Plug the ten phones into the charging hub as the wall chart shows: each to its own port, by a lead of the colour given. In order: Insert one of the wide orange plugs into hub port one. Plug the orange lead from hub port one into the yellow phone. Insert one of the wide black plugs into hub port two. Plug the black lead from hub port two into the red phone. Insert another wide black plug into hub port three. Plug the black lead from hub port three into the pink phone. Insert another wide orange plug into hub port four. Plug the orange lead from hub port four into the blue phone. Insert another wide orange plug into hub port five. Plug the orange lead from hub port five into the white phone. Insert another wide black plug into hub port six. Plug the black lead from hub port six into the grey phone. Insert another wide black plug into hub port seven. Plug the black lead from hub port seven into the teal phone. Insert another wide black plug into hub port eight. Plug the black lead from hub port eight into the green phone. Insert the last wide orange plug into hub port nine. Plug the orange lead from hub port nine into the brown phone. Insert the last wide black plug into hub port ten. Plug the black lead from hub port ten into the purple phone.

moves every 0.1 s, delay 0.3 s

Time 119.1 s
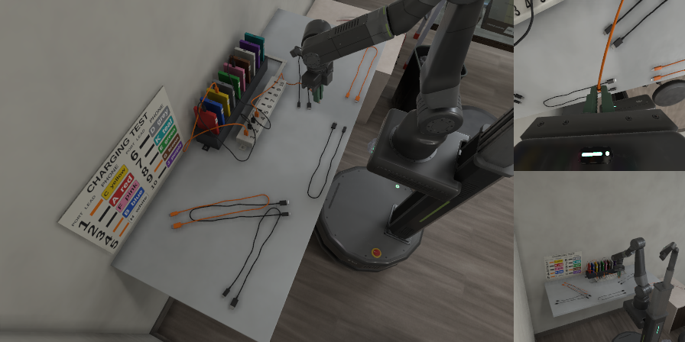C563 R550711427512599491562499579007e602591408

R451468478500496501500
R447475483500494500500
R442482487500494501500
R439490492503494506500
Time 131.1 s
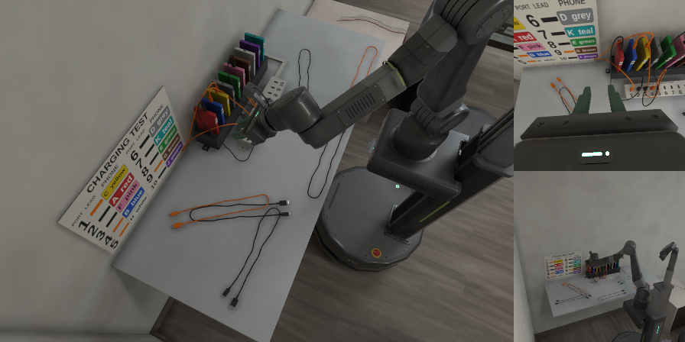C563 R487682372443578525540500592031e599593383

R503521479498469483500
R503522481500467483500
R503522481502465484500
R503521481503463485500
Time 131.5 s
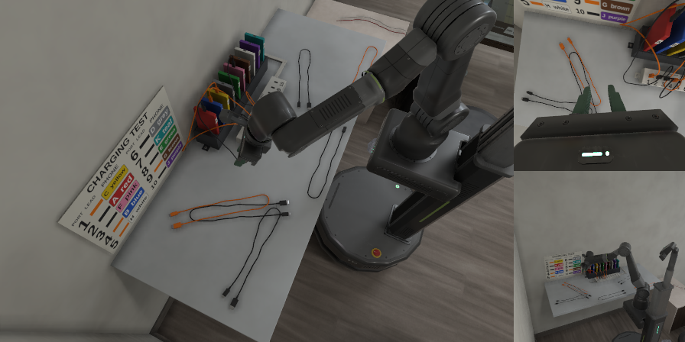C563 R489692357467594504509499600031e590598378

R502520483505463486500
R502519484507462488500
R501518483509462490500
R499518483510462492500
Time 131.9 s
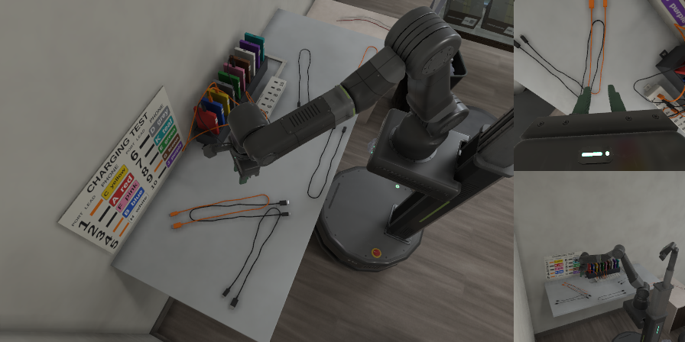C563 R489702348491600496456500590031e579606374

R497518484511462493500
R495517485511462495500
R492515486511462497500
R489514487511462499500
